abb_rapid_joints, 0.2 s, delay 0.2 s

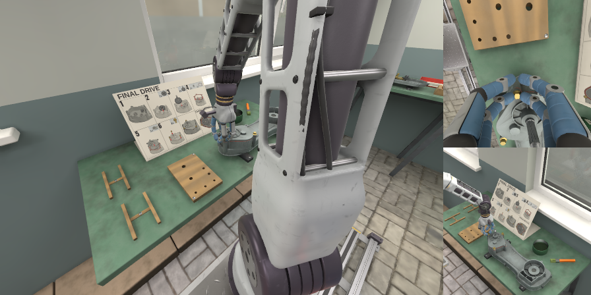R joints 27 10 123 4 47 -23, 688 -180 124, 4 4 -100, 99 -11 3, 4, tips 18 -10 146, 18 10 146, -18 12 147, -18 -13 147. Torso joints 328. Base. Head -39 40. Camera 303 136 490, 59 -48 -64, -63 -77 0
MoveAbsJ [27.0,9.9,122.6,4.0,46.7,-23.3], vmax, fine, tool0;
g_MoveTo 3.6;
Set_thumb [18.4,-9.6,146.2];
Set_index [18.4,10.1,146.2];
Set_middle [-18.4,12.0,146.8];
Set_ring [-18.4,-12.8,146.8];
Set_torso [328.2];
Set_base [0.0,0.0,0.0];
Set_head [-39.3,40.1];

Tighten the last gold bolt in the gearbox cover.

MoveAbsJ [27.1,9.7,123.0,4.7,44.9,-6.8], vmax, fine, tool0;
g_MoveTo 4.5;
Set_thumb [18.4,-9.5,147.2];
Set_index [18.4,10.1,147.2];
Set_middle [-18.4,10.0,146.8];
Set_ring [-18.4,-9.8,146.8];
Set_base [0.0,-0.1,0.0];
